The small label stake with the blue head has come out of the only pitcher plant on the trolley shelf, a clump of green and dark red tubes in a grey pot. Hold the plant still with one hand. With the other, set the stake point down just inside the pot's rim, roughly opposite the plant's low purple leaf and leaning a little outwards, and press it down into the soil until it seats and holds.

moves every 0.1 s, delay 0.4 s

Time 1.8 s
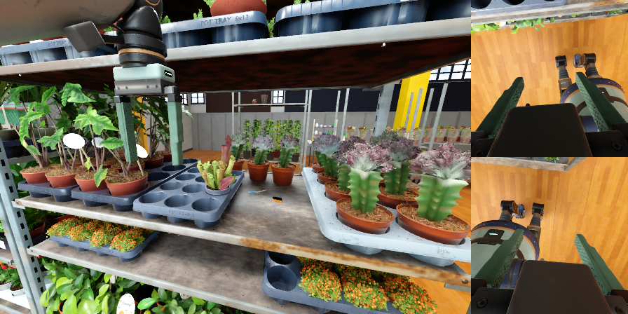C513 R574525275500600499597499475080e597497216 L468518329501600500597499474080e435493275

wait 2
R500501500e502498499 L500501500e497497499
Re504495498 Le494493498
Re505492497 Le492489498
Re506490497 Le491487498
Re506488497 Le490485497
Re507486497 L500501500e490483498
Re508486497 Le489482498
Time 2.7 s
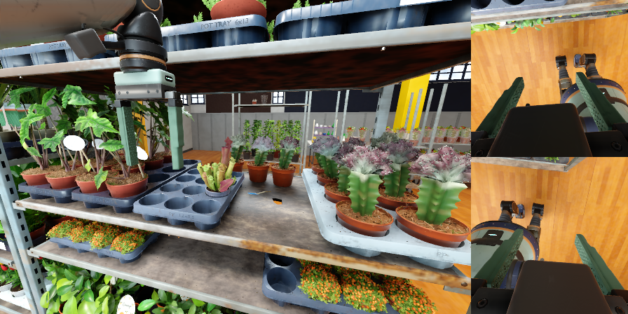C513 R574527275500600500597499475080e598498216 L468520329501600500597499474080e434493275

Re508485497 Le489482499
Re507485498 Le490482500
Re506485498 Le491483500
Re506486499 Le491484501
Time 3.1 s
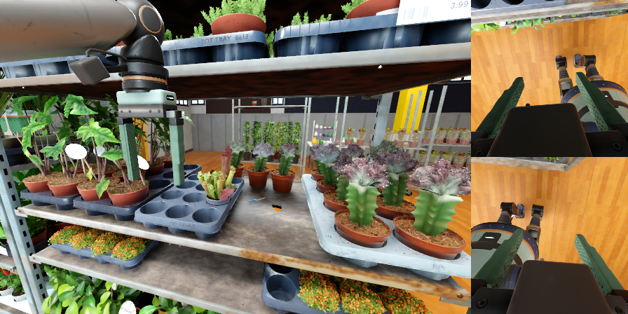C513 R574534275500600499597499475080e600501215 L468528329501600500597499474080e430494274

Re506487499 Le492486501
R500499501e504489500 L500499500e494488501
Re503491500 Le495490501
hold
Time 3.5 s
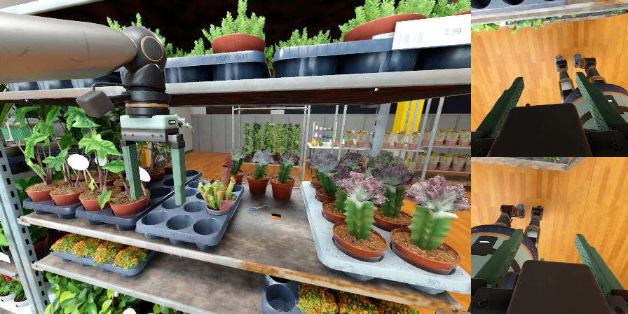C513 R574543275500600499597499475080e603503214 L468537329501600500597499474080e425496274

Re501496499 L500499500e498496500
hold
hold
hold
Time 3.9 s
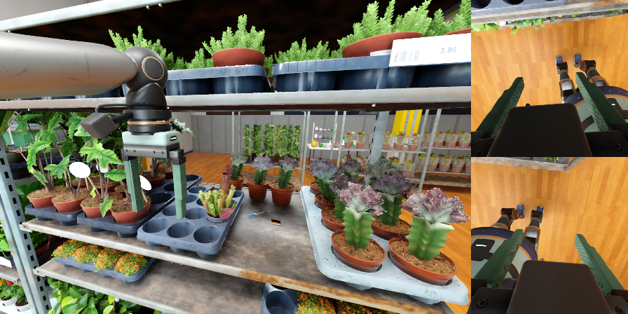C514 R574549275500600500597499475080e606504213 L468543329501600500597499474080e423496275

hold
R506520508506497501460e520518503 L519510509507499499500e500503508
R512542517511494502500e534533501 L538520518513498498500e502507517
R517552522513492503500 L548524522516498497500e506509522
R517551522514492502500 L548523523516498497500e510509523
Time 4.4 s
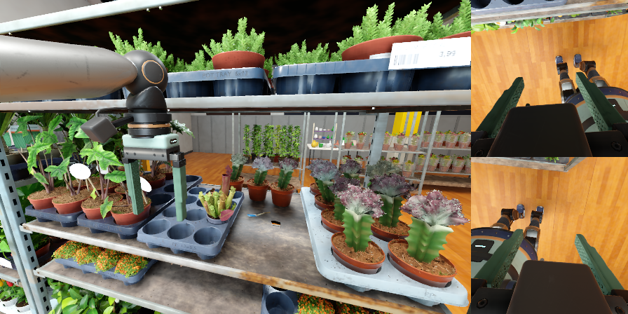C513 R574550275500600500597500475080e606504213 L468543329501600500597499474080e422496275

R514549521515492502500e525537491 L546523522516498496500e513509525
R513548520515492502500e523541490 L545522522516498496500e517510526
R514549520515491503500 L546522523517498496500e521511525
R514549520515491503500 L545521524516498496500e527507518
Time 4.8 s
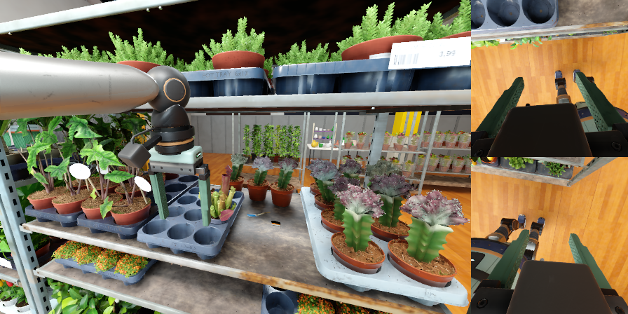C514 R578564281497599512598505482057e616514213 L480550335503599515597501476080e423498281

R513547519516491502500 L540520526515498496500
R511546517516492502500 L535518529514498497500
R510544517516492502500 L531517533513499497500
R509541516516491501500 L528517538513500497500e527514516
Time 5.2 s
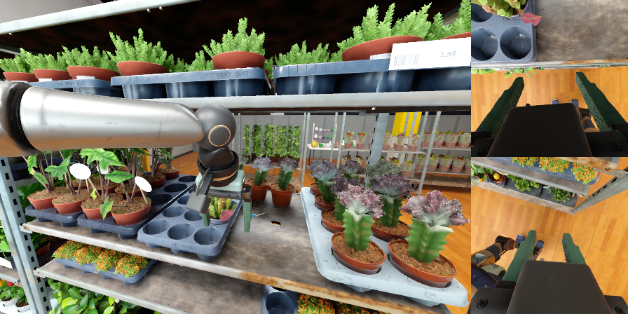C513 R584586290491594533599511497040e627534209 L500560345507592538598501480080e432503292

R504530517515491499500 L523515542512500497500e522519519
R498516517515491497500 L518513545511500498500e517525522
R492501518514490494500 L513511549510501498500e515528523
R487491519514490492500 L511511552510501498500e512531523
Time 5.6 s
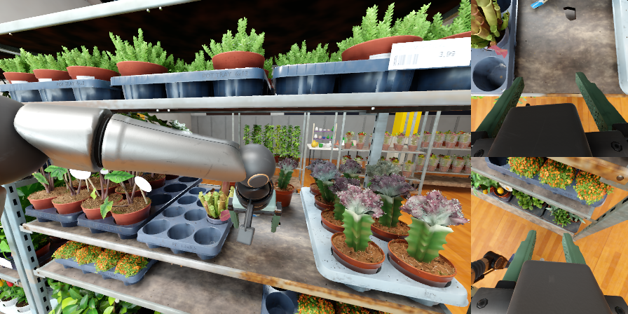C513 R589606298481583552598514514040e631566203 L517568357510582557599500483080e446505297

R483484520514490491500 L509510554510501498500
R482482520514490492500 L508510555509501498500
R481481519514490491500 L507509556509501499500e518538516
R482483517513491492500 L507509552509501499500
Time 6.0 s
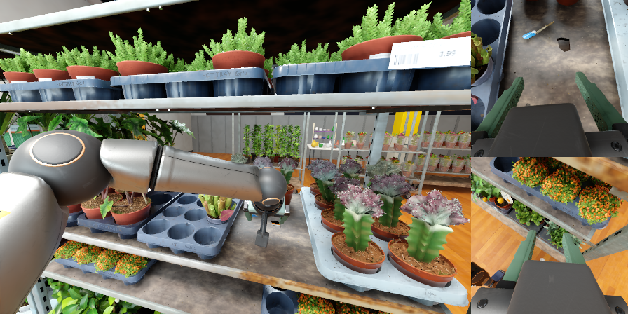C513 R587613307475569568595503532040e628580200 L526575379513570570598500482080e456518308

R488489511508495495500 L503506533
L499500512503500500500
L498497501
hold
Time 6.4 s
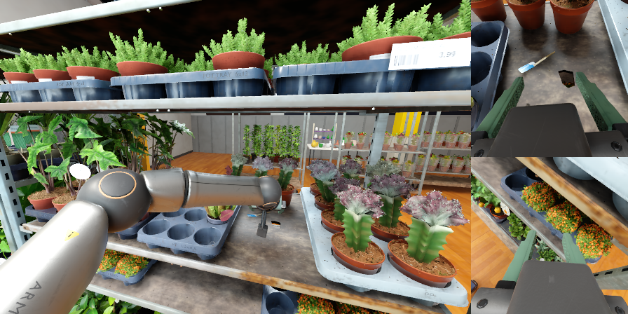C513 R581607314473559576589485543040e628580205 L529579399515562577598500481080e462530314

hold
hold
L499500501
R501500500
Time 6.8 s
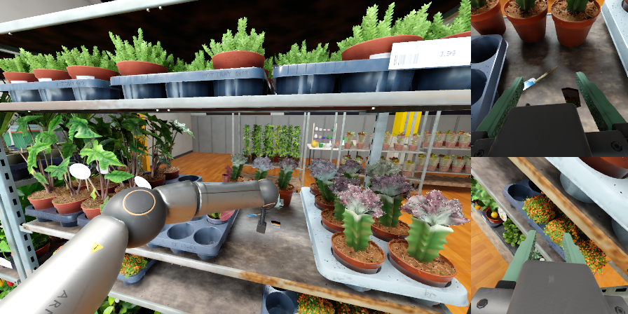C513 R578604317472555579586478546040e628584208 L530580407516557580598500481080e465536316

L500501501
hold
hold
hold
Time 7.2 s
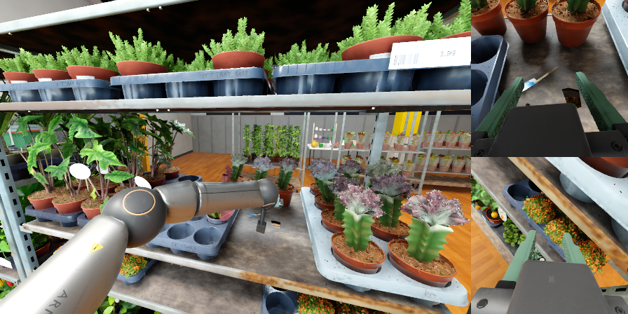C513 R578604317472555579586478546040e628584208 L530580407516557581598500481080e465536315

L496507511500499500500
L492515522500498500500
R500501500 L490520527500498500500
L491519524
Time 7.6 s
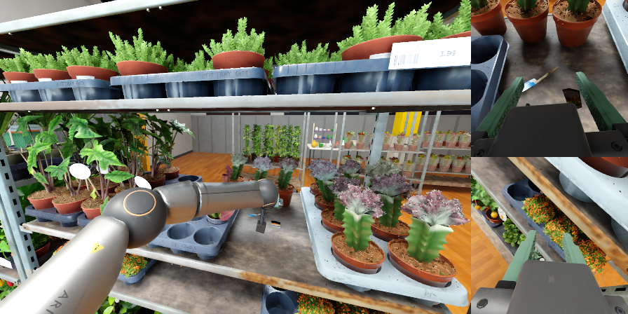C513 R578604317472555579586478546040e628584208 L530581407516557580598500481080e465536315

L494516517500499499500
L498514509
L500513504
L500513502
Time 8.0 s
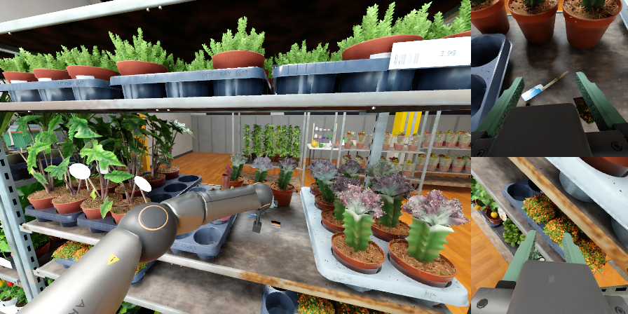C514 R578604317472555579586478546040e628584207 L526588417513558581599500483080e469546317

L502508498
L503503494
L503499493499499501500
L502500493498498501500
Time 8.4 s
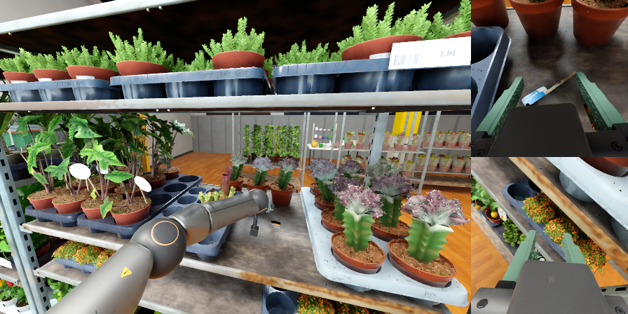C513 R578604317472555579586478546040e628584207 L525594420513558581599500484080e472551317

L504500493498498500500
L504500493498498500490
L503500493498498500500
L501500495498498500481
